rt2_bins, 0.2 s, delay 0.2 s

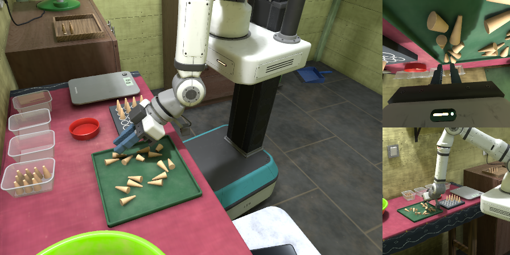R 564 213 42, 73 -25 -64, 32 95 0, 18. Base. Camera 715 721 506, -46 -64 -62, -83 56 4

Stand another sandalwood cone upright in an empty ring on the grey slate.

0 129 128 121 130 127 127 213 128 128 128
